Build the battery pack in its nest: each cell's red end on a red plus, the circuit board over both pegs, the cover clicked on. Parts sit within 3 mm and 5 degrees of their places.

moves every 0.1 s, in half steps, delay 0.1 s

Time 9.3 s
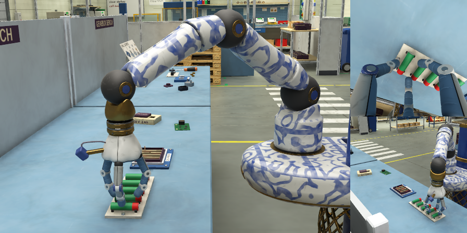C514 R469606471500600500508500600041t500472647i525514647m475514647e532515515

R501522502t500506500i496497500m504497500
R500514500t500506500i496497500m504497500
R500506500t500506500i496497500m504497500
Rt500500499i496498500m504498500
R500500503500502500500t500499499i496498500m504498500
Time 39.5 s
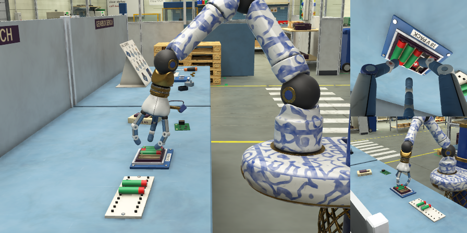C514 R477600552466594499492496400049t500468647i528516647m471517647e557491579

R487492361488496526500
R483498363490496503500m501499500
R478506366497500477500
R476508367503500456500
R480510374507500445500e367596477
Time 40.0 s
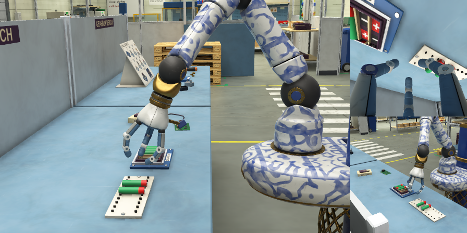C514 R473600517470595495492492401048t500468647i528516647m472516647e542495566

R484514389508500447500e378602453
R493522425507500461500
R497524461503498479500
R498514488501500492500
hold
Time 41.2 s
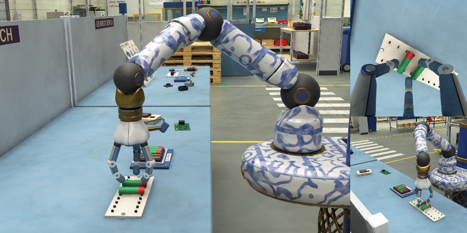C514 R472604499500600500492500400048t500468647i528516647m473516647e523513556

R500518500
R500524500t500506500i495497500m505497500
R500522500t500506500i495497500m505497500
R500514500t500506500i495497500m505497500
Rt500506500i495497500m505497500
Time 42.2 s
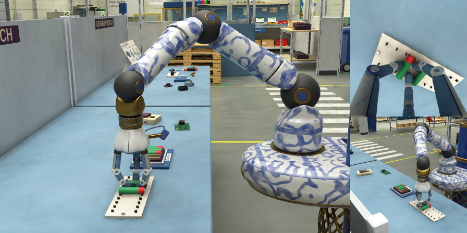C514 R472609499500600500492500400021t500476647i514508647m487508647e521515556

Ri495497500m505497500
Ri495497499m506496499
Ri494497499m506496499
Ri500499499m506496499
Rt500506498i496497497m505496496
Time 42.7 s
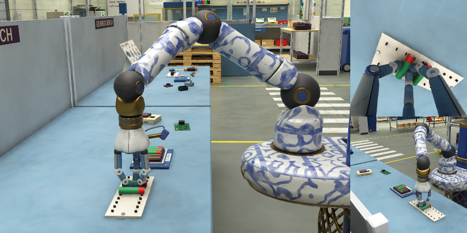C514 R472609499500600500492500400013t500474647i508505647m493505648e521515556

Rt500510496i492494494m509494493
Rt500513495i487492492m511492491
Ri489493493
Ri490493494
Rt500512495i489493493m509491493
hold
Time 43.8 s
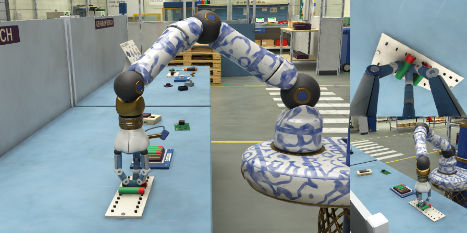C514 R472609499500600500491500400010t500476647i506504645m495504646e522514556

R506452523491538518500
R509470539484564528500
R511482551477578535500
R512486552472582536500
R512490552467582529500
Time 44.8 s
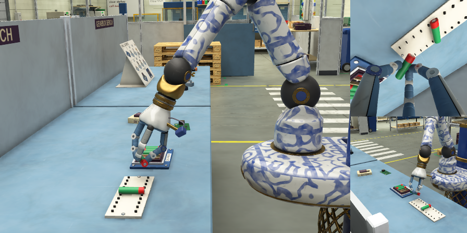C514 R475598522455589489413454482010t500476647i506504645m495504646e556486554

R508498553465584492500
R508496553467584491500
R508496553471584490500e511496501
R506498555475584489500
R506500552483586486500
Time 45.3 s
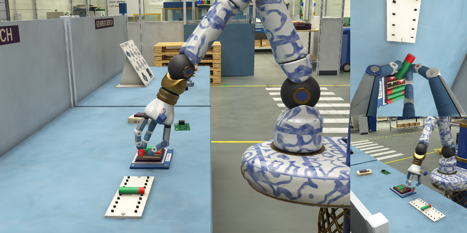C514 R476597536457590496427467559010t500476647i506504645m495504646e560485554

R505500550490586482500
R503502547500586482500
R503502547504584483500
R503504542508576488500
R504506536511566491500
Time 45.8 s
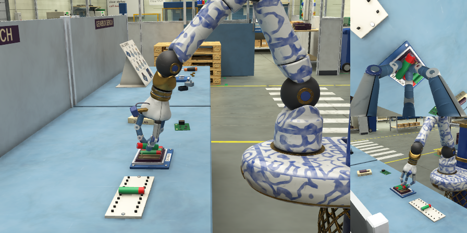C514 R478598549476595518486478597010t500476647i506504645m495504646e554487548

R502516524510544497500
R500522513507524499500
R501516504
hold
R501500502500500500500
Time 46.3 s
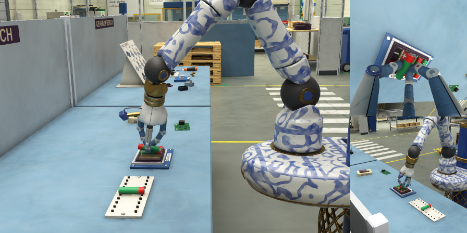C514 R478602554485595529512472595010t500476647i506504645m495504646e549490545

hold
hold
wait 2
R500506500
R500512500500502503500
R501514502
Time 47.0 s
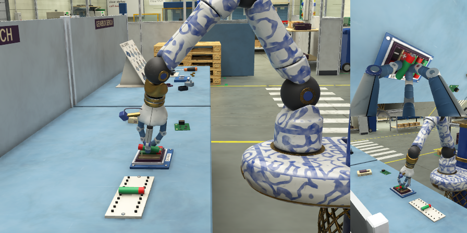C514 R478603554485595529513473595010t500476647i506504645m495504646e548490545

R503512500
R504508499
R504504499500500497500
R500504500498500488500
R496504501498500478500
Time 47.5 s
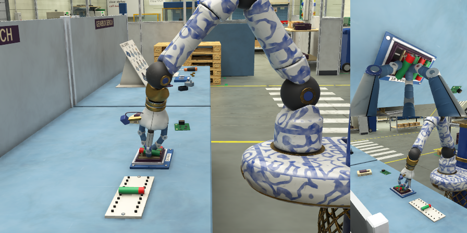C514 R479605554486595529513472595010t500476647i506504645m495504646e546491545

R496504501
R499502498499500493500
hold
hold
Rm511492492
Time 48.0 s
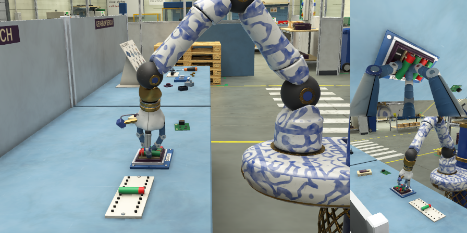C514 R479606554495596528511472595010t500476647i506504645m495504646e543493546

R500502500t500508497i496497496m505496495
Rt500502499i508504500m492503499
Rt500497500i516509502m483508501
Rt500496500i518509502m482509501
R500498500497500500500t500495501m485508502
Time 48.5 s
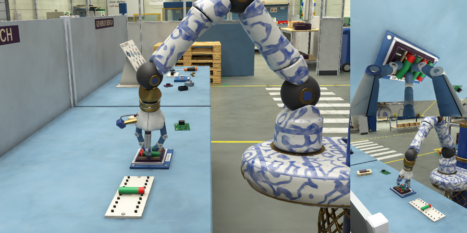C514 R479606554495596528511472595028t500474646i519511646m484510645e543494546

R499486496486498499500t500498500i505502500m488506502
R497476487472498494500m490505502
R495480481462498492500m497501501e503496554
R493492479460498492500m502499500
R495504488471498496500m504498500
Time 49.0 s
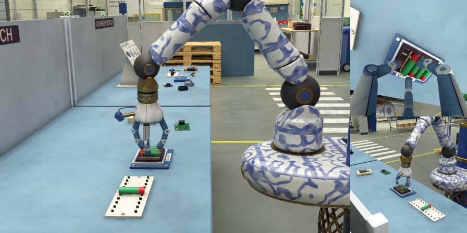C514 R478603550500600505508495599041t500472646i524514646m473515647e544493555

R498514494
R500522497m502499500
R500528500
R500524500i500501501
R500520500m501500501
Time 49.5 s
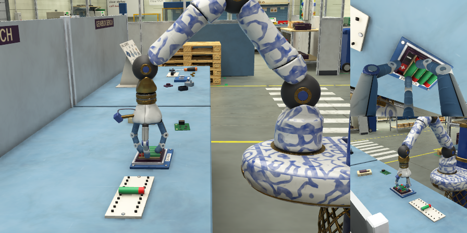C514 R478605549500600500508500600038t500472646i523512645m476513645e542494557

Ri501502502
hold
Ri502503503m498502503
Ri503504503
Ri504504504m497503504
Rm496503504
R502514499t500497501i508506504m492506504
R500496490497500505500t500496500i510508503m489507503
R498476476496500517500i512508503m487507503
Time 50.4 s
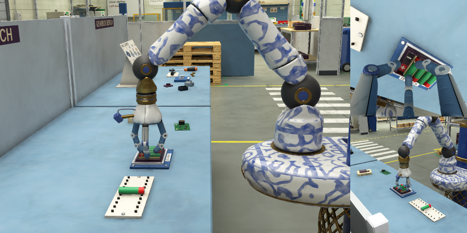C514 R478605549499600500508500600037t500471647i522513646m479513646e543493557

R495468437490500542500t500498500m488505502
R493468397487500563500i500499499m499500499
R491478373486500561500i496496498m503498498
R489486367485498541500m505497498
R482498365493498504500m503498499
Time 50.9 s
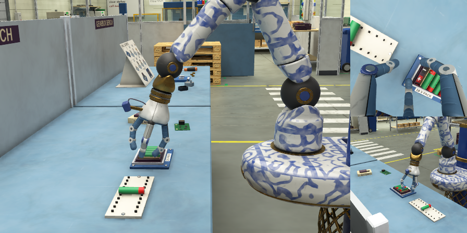C514 R475598526461591491506512599051t500468647i529517647m470518647e557486547

R477508368503500469500
R475516375512500446500
R480520397516500440500e390586445
R490524431513500456500
R494526464508500475500
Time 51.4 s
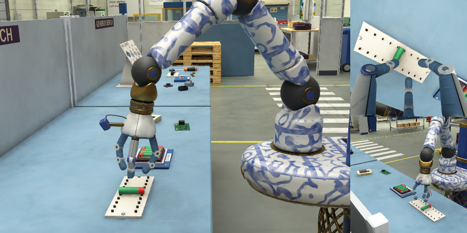C514 R471602496493600498508503600048t500468647i528516647m472516647e536502532

R500514487502500490500
R500506497
hold
hold
hold
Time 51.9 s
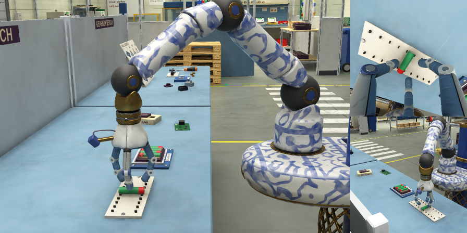C514 R471605493500600500508500600048t500468647i528516647m472516647e533505530

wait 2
R498508501t500505500i495497500m504497500
R498516501
R500522500t500505500m504497500
R500520500t500505500i495497500m504498500
R500512500t500505500i495497500m504498500
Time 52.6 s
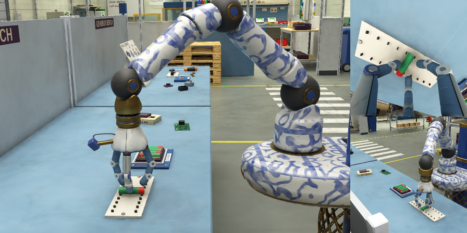C514 R471608493500600500508500600038t500473647i523513647m476513647e532506530

Rt500505500i495497500m504498500
Rt500505500i495497500m504498500
Rt500500499i495497500m504498500
Rt500499500i495497500m504498500
Ri495497500m504497500
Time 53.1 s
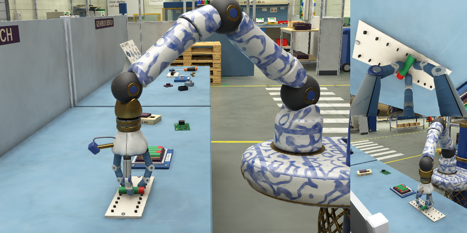C514 R471609493500600500508500600025t500477647i516509647m482510647e532507530

Ri495497500m505497500
Ri495497500m505497500
Ri494497499m505498500
Rt500501499i494496499m505497500
Ri494496499m505497500
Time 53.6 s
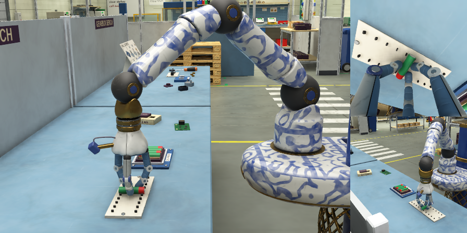C514 R471609493500600500508500600017t500476647i510506647m488507647e532506530

Ri495496499m505497499
Ri495496499m506496499
Ri498497498m502498499
Rt500506498i493495495m506496496
Rt500511496i488492491m511493492
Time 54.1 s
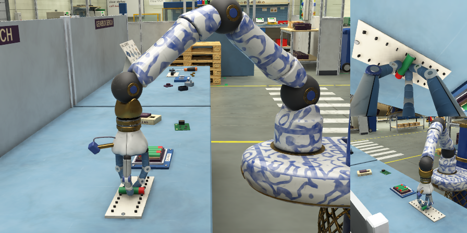C514 R471609493500600500508500600012t500475647i507505648m492505647e532506530

Rt500513495i485491490m514492491
hold
hold
R502474506498500504500
R504450517496500511500
R511448558488500536500
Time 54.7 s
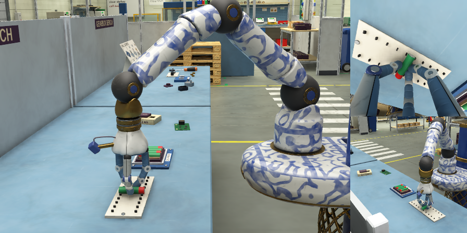C514 R471606494498600499508501600009t500476647i505504646m494504646e535503532

R519462601481500559500
R527474628484502562500
R527482631494502546500
R521494630513504515500
R519498630531508485500
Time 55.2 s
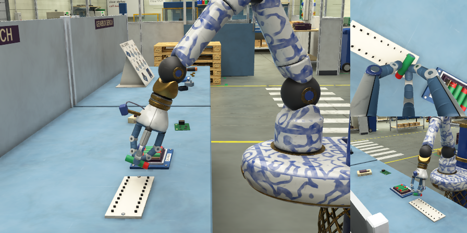C514 R475598521457590490506514599009t500476647i505504646m494504646e558485546

R513504616548512463500e475512492
R509506602554512456500
R504514571543510464500
R503520539525506480500
R501516514511504491500
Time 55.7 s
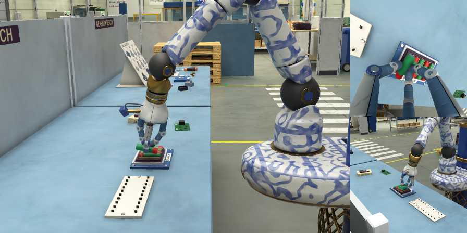C514 R478600548483595526512476596009t500476647i505504646m494504646e550490543

hold
hold
hold
hold
hold
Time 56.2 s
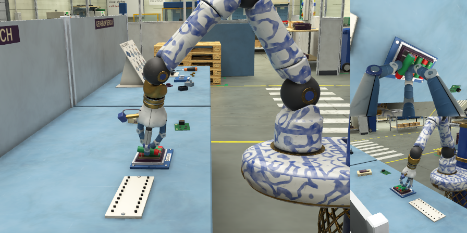C514 R478602549486595529513473595009t500476647i505504646m494504646e549490542

hold
R498506501500498500500
R496514501500496500500
R497516500
R500512500
R504506499
R506502501500500497500
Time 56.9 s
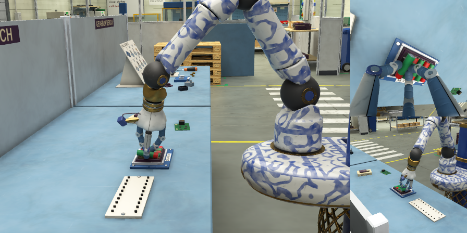C514 R478605549485595528511473596009t500476647i505504646m494504646e547492542

R500504500498500488500
R496506501499500480500
R496504501499500483500
hold
R500500500
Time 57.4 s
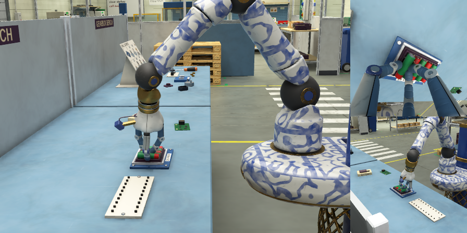C514 R478606549496596528508473596009t500476647i505504646m494504646e543494543

hold
Ri487491491m512493492
Rt500508497i494496495m505497495
R501502502t500502499i508504499m493504499
Rt500497500i517509500m484509501
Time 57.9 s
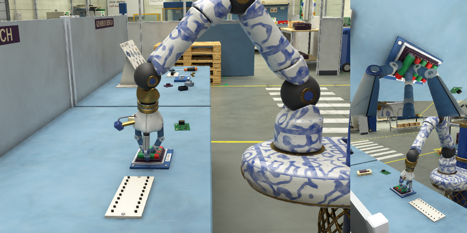C514 R478606549495596528508473596011t500476647i506505645m492505645e543494543

Ri519509501m484508502
R500500500t500496500m486508502
R500500500497500500500t500498500i506503501m488506502
R499488493486500499500m489506502
R498478488473500496500m491505502
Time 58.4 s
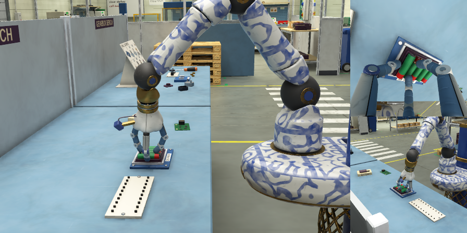C514 R478605548496597524508476597039t500472646i524514647m476514646e543494544

R498480481462500495500m497501501
R496494480461502493500m503498500
R496506485473502496500
R498514494487500497500m504498500
R500522497m502499500
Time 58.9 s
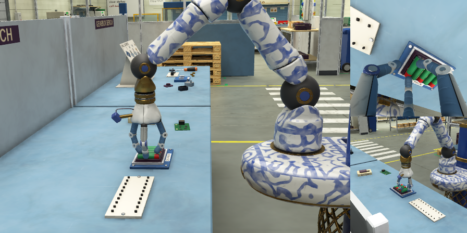C514 R477604544500600500508500600040t500472646i524514647m475514647e543494552

R500528500
R500524500
Rm501501501
hold
hold
Ri500502502m502502502
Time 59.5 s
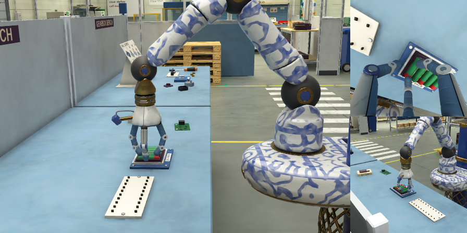C514 R477605544500600501508499600039t500472646i524513646m476513646e542494552

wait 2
R500496503498500501500t500497500i503504502m498504502
R503472513499500506500i504505502m497505502
R515458550503498526500t500497500
R530458590508496545500i501500500m498500500
R536472613511496551500m499499499
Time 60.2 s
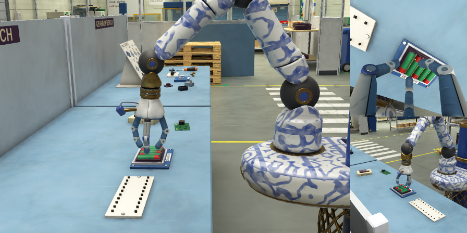C514 R480599554483598504507498600047t500469647i527517647m473517647e554487554

R535484619513498547500i500498499
R535490624514498535500
R533494625515498521500
R532498627516500507500
R530500625517500499500
